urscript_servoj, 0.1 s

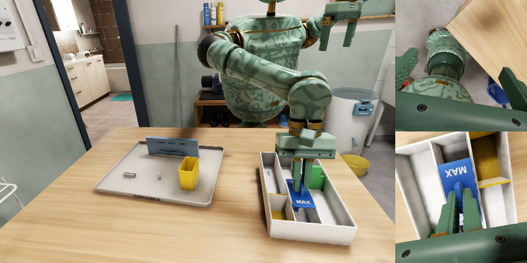R joints 105 43 -114 65 112 -78 83, 637 -400 80, 21 -15 -96, -59 -80 -1, 7. L joints 135 7 -96 86 162 -112 114, 411 -27 333, 0 0 -100, 0 -100 0, 110. Torso joints 305. Base. Camera 877 -757 424, -81 37 -45, 45 89 -7
servoj([1.8377, 0.7486, -1.9949, 1.1394, 1.9488, -1.3630, 1.4426]) # right
rq_move(239) # right
servoj([2.3504, 0.1170, -1.6736, 1.5017, 2.8328, -1.9492, 1.9959]) # left
rq_move(0) # left
set_torso([0.305])
set_base([0.000, 0.000, 0.0000])

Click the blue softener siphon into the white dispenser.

servoj([1.8282, 0.7481, -1.9943, 1.1392, 1.9410, -1.3522, 1.4423]) # right
rq_move(255) # right
set_base([0.000, 0.000, 0.0002])
